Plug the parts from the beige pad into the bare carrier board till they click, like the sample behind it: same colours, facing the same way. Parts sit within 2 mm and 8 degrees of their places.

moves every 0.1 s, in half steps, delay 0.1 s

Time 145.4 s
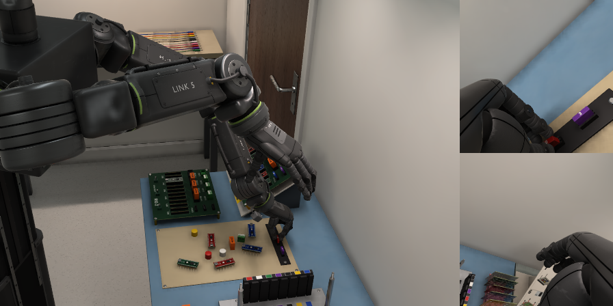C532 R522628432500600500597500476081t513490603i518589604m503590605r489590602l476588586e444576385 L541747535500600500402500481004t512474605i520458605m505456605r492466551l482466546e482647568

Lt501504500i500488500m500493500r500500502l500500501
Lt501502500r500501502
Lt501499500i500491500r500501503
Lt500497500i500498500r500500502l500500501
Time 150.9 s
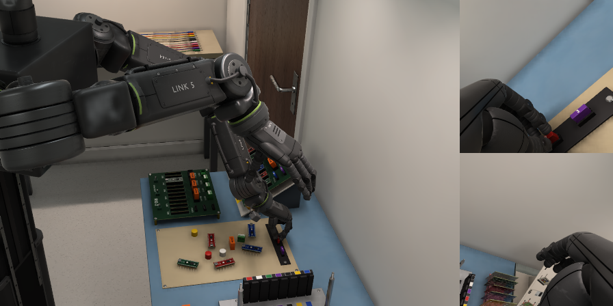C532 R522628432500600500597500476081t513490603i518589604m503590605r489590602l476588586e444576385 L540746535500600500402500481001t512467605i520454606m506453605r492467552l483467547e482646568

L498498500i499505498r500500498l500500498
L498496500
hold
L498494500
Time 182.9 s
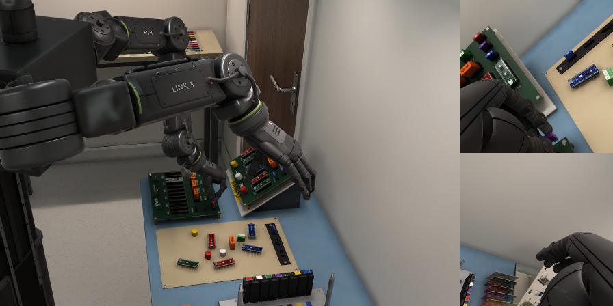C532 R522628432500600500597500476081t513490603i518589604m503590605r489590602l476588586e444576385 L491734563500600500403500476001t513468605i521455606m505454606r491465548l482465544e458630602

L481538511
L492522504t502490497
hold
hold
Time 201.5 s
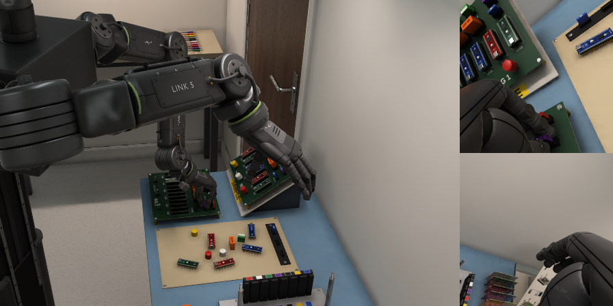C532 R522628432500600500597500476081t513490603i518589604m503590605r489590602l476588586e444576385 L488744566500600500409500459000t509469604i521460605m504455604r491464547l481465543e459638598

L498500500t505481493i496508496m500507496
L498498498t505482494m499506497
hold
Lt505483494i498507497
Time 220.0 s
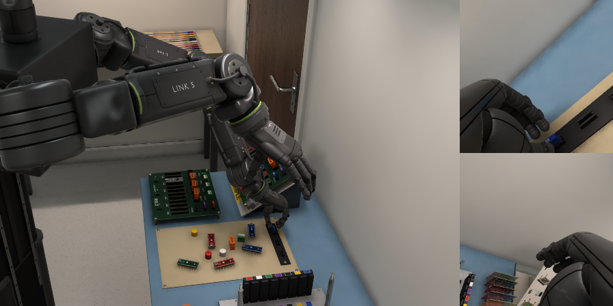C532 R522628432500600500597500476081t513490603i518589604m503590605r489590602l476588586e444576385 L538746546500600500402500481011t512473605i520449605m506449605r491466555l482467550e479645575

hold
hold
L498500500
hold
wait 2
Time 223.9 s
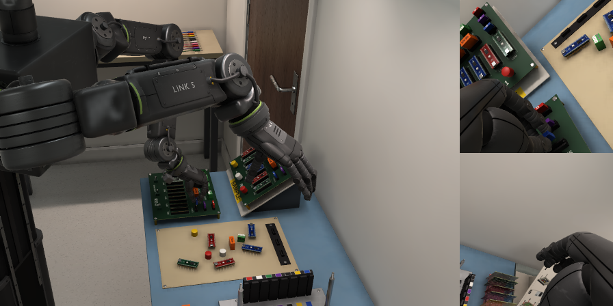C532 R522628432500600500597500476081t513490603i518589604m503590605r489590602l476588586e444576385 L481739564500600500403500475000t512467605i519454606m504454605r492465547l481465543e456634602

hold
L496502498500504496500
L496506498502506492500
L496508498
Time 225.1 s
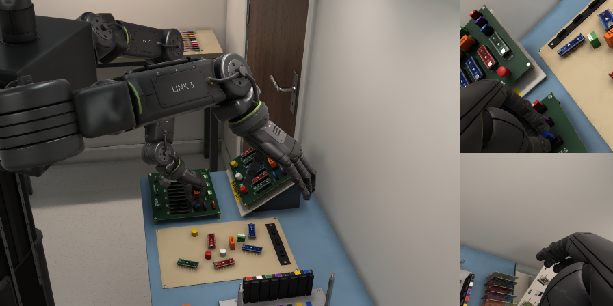C532 R522628432500600500597500476081t513490603i518589604m503590605r489590602l476588586e444576385 L481742564504600501402504478000t511466605i519454606m504454605r492464547l481465543e456637600

hold
hold
L498508502
L498510500
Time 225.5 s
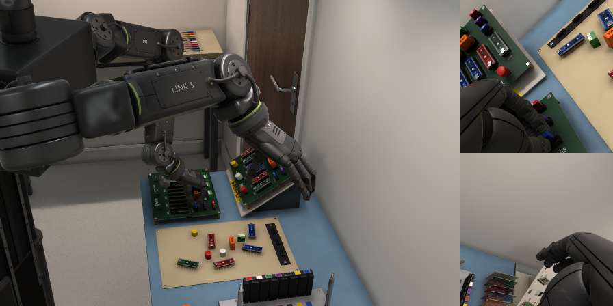C532 R522628432500600500597500476081t513490603i518589604m503590605r489590602l476588586e444576385 L481742564504600501403504478000t511466605i519454606m504454605r492464547l481465543e456637600

L498512500t503480492
L498512502
L498512502
hold
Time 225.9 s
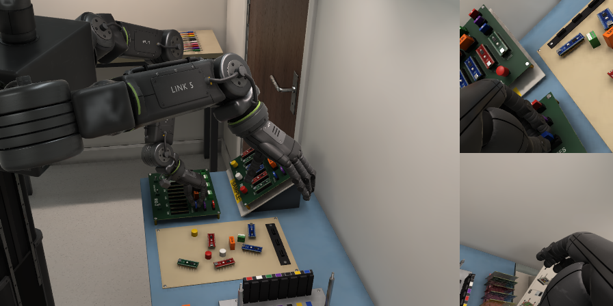C532 R522628432500600500597500476081t513490603i518589604m503590605r489590602l476588586e444576385 L481742564504600501403504478000t511467605i519455606m504454605r492464547l481465543e457637600

hold
hold
L496512500
hold
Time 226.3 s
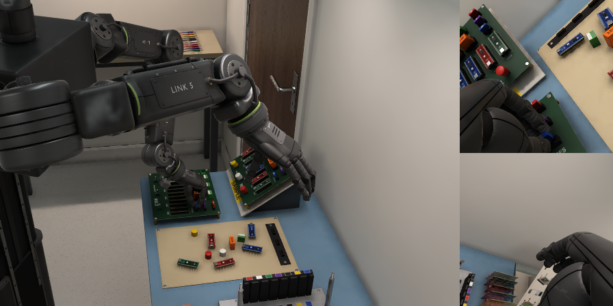C532 R522628432500600500597500476081t513490603i518589604m503590605r489590602l476588586e445576385 L481742564504600501403504478000t511467605i519455606m504454604r492464547l481465543e457637600

hold
hold
L498512500t504478490i498512494m500510495
Lt504477490i498513494
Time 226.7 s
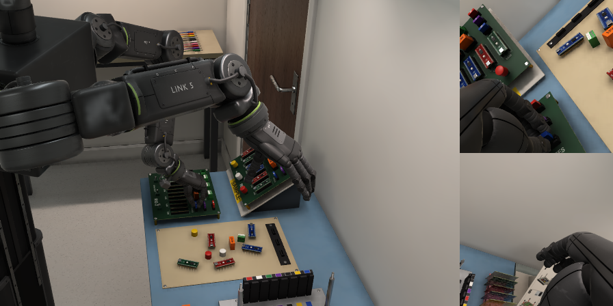C532 R522628432500600500597500476081t513490603i518589604m503590605r489590602l476588586e445576385 L481742564504600501403504478000t511467605i519455606m504454604r492464547l481465543e457637600

hold
L498512502m501510496
L498514502
hold
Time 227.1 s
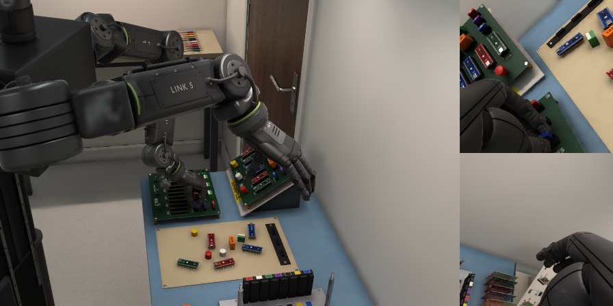C532 R522628432500600500597500476081t513490603i518589604m503590605r489590602l476588586e445576385 L481743564504600501403504478000t511467605i519455605m504455604r492464547l481465543e457638600

hold
hold
L498510502
L498506502t504478491i498511495m500508496
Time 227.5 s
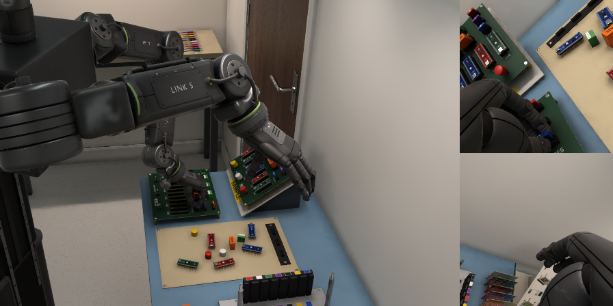C532 R522628432500600500597500476081t513490603i518589604m503590605r489590602l476588586e445576385 L481743564504600501403504478000t511467605i519455605m505455605r492464547l481465543e457638600

L498502502
L498500500t503479491
L498498500m499507497
L498496500t503480491
L498496500t503480492
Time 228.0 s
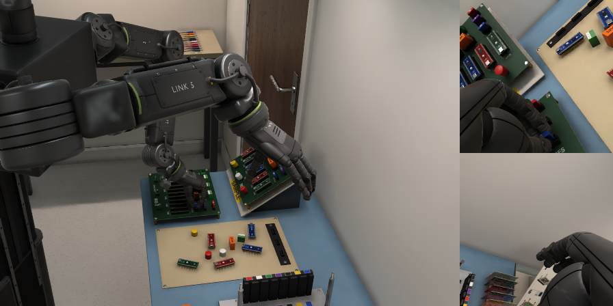C532 R522628432500600500597500476081t513490603i518589604m503590605r489590602l476588586e444576385 L481743564503600501403504478000t512467605i520455605m506455605r492464547l481465543e457637600

hold
hold
hold
L498498502492496502500t504478490m498508496
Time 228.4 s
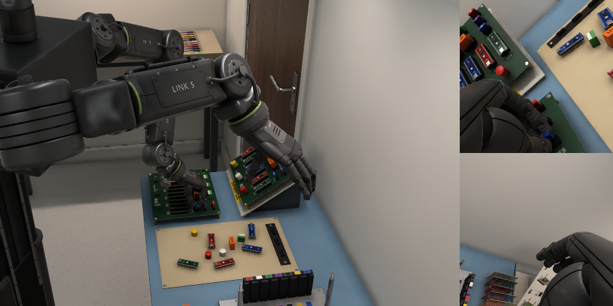C532 R522628432500600500597500476081t513490603i518589604m503590605r489590602l476588586e444576385 L481742564503600501403503478000t512467605i520455605m506454605r492464547l481465543e457637600

L500498504482494503500t504477490
L500498504476494501500m499509496
L498500504476498499500i497512495
L498502502
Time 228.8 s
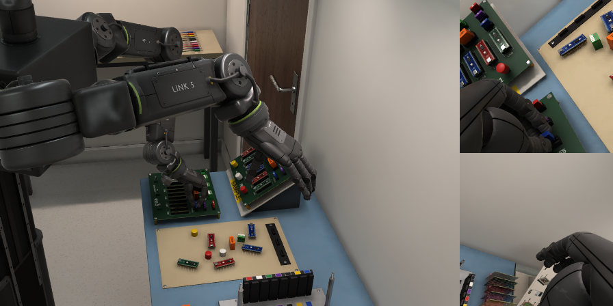C532 R522628432500600500597500476081t513490603i518589604m503590605r489590602l476588586e444576385 L481742564503600492403501475000t512467605i520455605m506454605r492464547l481465543e455635602

L498506500490500497500
L498508500
L498510500
L498512500
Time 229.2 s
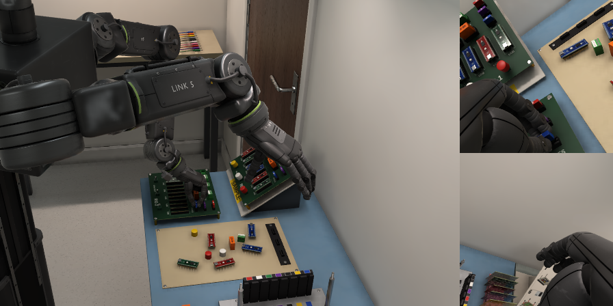C532 R522628432500600500597500476081t513490603i518589604m503590605r489590602l476588586e444576385 L482742565504599486403500475000t512467605i520455605m507454605r492464547l481465543e454635602

L498512500
hold
hold
hold
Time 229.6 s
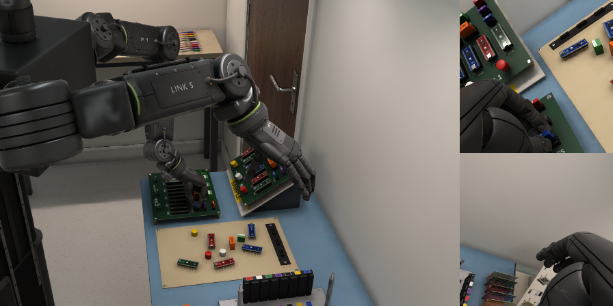C532 R522628432500600500597500476081t513490603i518589604m503590605r489590602l476588586e444576385 L481743565504599486403501475000t512467605i520456605m507454605r492464547l481465543e454635602

L498512498t505476489m498510495
L496514498
hold
L498516498t503475489i497511495
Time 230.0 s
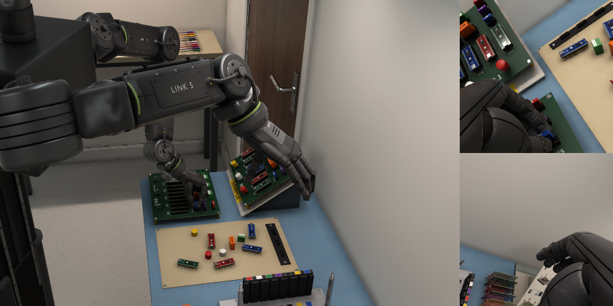C532 R522628432500600500597500476081t513490603i518589604m503590605r489590602l476588586e445576385 L481743565504599486403501475000t512467605i520455605m507455605r492464547l481465543e454635602

hold
L498514500
hold
hold
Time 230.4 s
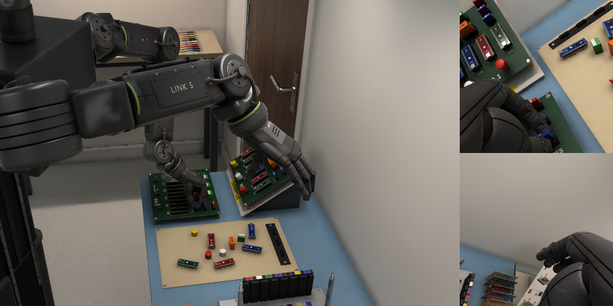C532 R522628432500600500597500476081t513490603i518589604m503590605r489590602l476588586e445576385 L481743564504599486403501475000t512467605i519455605m507455605r492464547l481465543e454636602

L498516500502500502500
L498518500504500502500
L498520498
L498520498504500502500
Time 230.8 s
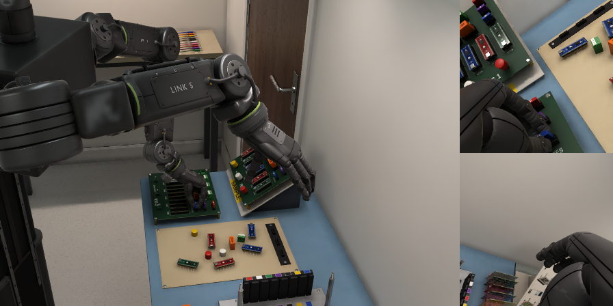C532 R522628432500600500597500476081t513490603i518589604m503590605r489590602l476588586e445576385 L481743564504599487403501475000t512467605i519456605m507455604r492464547l481465543e455636602

hold
hold
hold
L498514500
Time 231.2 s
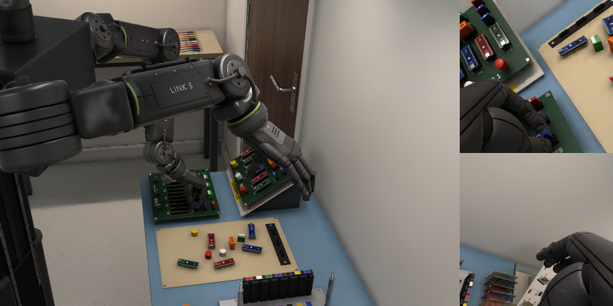C532 R522628431500600500597500476081t513490603i518589604m503590605r489590602l476588586e445576385 L481744564504599489403501475000t512467605i519456605m507455604r492464547l481465543e455636601

L498510500
L498506500
L498504500
L498500500
hold
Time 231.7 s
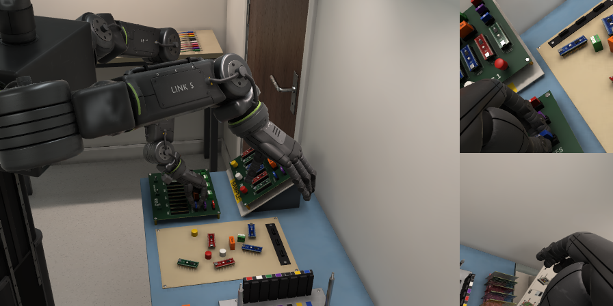C532 R522628432500600500597500476081t513490603i518589604m503590605r489590602l476588586e445576385 L481743564503599488403500475000t512467605i519456605m507455605r492464547l481465543e455636602

L498500498
hold
hold
Lm497511494
hold
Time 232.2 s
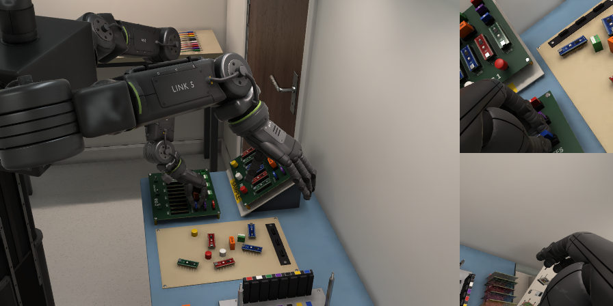C532 R522628432500600500597500476081t513490603i518589604m503590605r489590602l476588586e444576385 L481743564503599488403500475000t512467605i519455605m507455605r492464547l481465543e455636602

hold
Lt502487496i500506498m500506498
Lt501500500i501500500m502501500
Lt501501500i500499500m502499500
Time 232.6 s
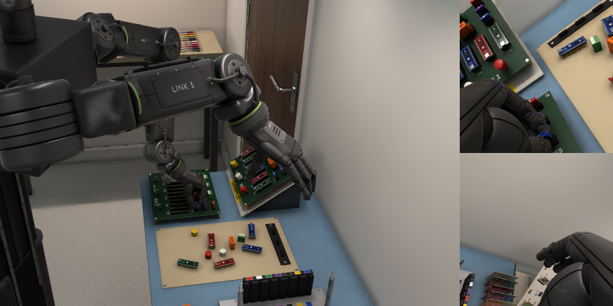C532 R522628432500600500597500476081t513490603i518589604m503590605r489590602l476588586e444576385 L481743564503599488403500475001t511468605i519455605m505454605r492464547l481465543e455636602

Lt500501500i499498500m501498500
Lt500501500i500497500m501497500
Lt500502499i499497500m501496500
Lt501505499i500495500m500492501r500500502l500501503
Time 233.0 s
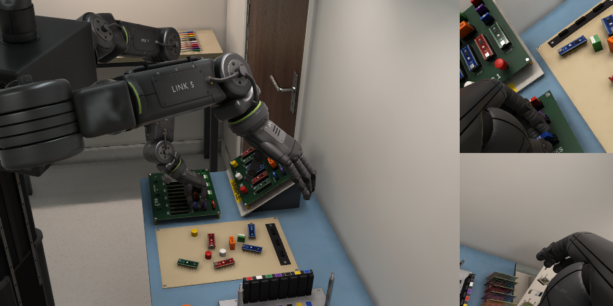C532 R522628432500600500597500476081t513490603i518589604m503590605r489590602l476588586e444576385 L481743564503599488403500475005t511471605i519452605m506454604r492464547l481465543e455636602

L500500500t501504499i500496500m500491501r500501503
Li501497500m500490502r500502506l501502505
Lt501500500m499489502l500500503
Li501499500r500500503
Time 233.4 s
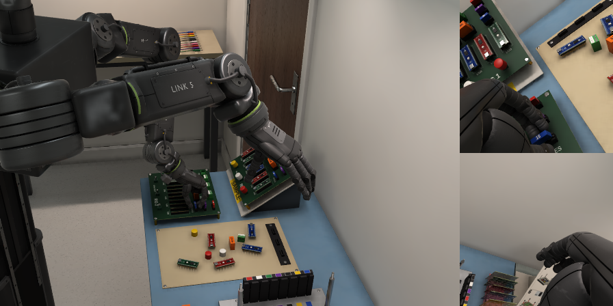C532 R522628432500600500597500476081t513490603i518589604m503590605r489590602l476588586e444576385 L481743564503599488403500475012t512474604i519448605m506451603r492466552l482467547e455636602

Lm499489503r500500502l500500501
L502498502504502500500m499489503r500500502l501501502
L502494500510504503500m499489504l501501502
L504490500516508503500m500489503e514494495
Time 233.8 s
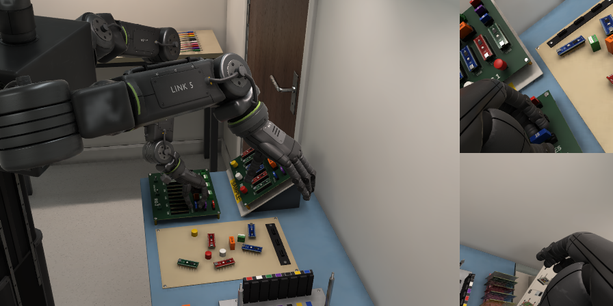C532 R522628432500600500597500476081t513490603i518589604m503590605r489590602l476588586e444576385 L481743564503599490403500476013t513473605i520448605m505449604r492466555l482467549e455636602

L504488498520508505500m500489503r500500501l500500501
L502490498518508505500
hold
Lm501496502
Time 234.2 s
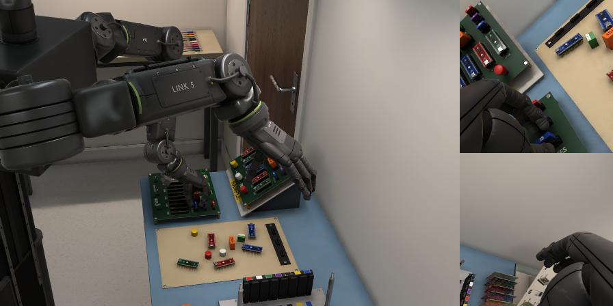C532 R522628432500600500597500476081t513490603i518589604m503590605r489590602l476588586e445576385 L481741564500600499402500480016t513473605i520448605m505442606r492466556l482467550e457635601

L498498500m501498501
Lm501499501
Lm501500501
Lm500501500
